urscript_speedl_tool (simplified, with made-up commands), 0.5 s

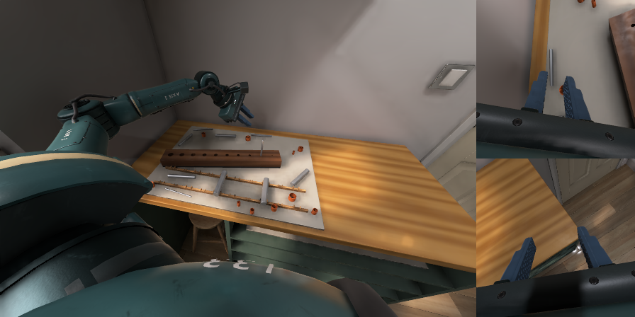R 540 186 81, 37 77 52, 82 0 -57, 60. L 42 297 553, 65 72 25, -31 55 -77, 24. Base. Head 35 42. Camera 419, 0 67 74, 100 0 0

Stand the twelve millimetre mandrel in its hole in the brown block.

right: speedl(in_tool([0.000, 0.000, 0.000, 0.00, 0.00, 0.00]), a=5)
right: rq_move(117)
left: speedl(in_tool([-0.109, -0.041, 0.077, -0.52, 0.27, -0.95]), a=5)
left: rq_move(200)
set_base([0.000, 0.000, 0.000])
set_head([0.00, 0.00])
